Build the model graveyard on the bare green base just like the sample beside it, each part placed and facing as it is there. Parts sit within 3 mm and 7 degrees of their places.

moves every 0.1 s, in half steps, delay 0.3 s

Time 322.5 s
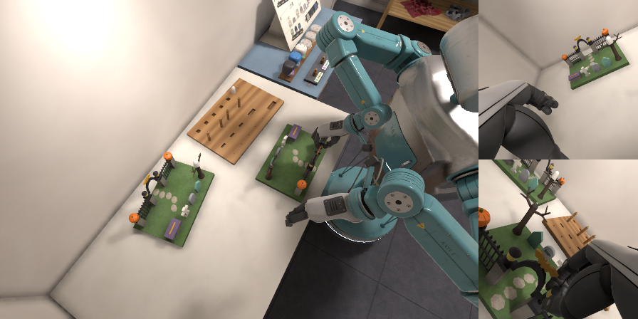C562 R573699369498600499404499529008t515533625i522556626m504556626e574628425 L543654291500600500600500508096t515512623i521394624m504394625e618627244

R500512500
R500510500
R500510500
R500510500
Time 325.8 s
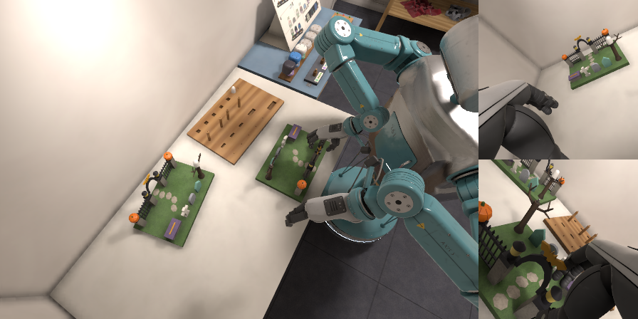C562 R573703369497600498404497529046t515516624i521577625m504577625e573630424 L543654291500600500600500508096t515512623i521394624m504394625e618627244

R481456522502502500500
R463462543502506500500
R443476563500510498500e516490581
R431488577500512498500e519498592
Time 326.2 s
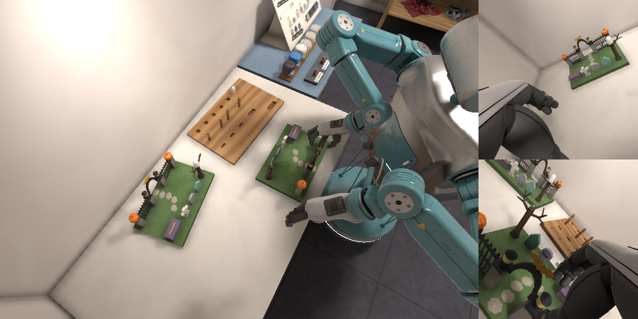C562 R570695372497600499405497530046t515516624i521577625m504577625e574627429 L543653291500600500600500508096t515512623i521394624m504394625e618627244

R427496583500512500500e521510590
R427500583500512500500e522518586
R427500581500512500500e525516576
R427502583502512500500e526514565
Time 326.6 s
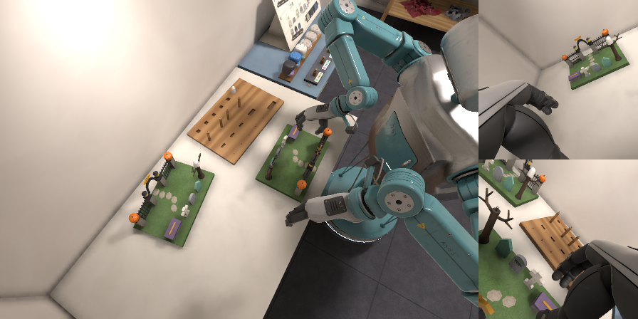C562 R558692386498600499407498537046t515516624i521577625m504577625e578626447 L543654291500600500600500508096t515512623i521394624m504394625e618627244

R425502581502512500500e525514555
R425500581500512500500e524516550
R427502583500514500500e521516542
R427504583500514500500e516516530
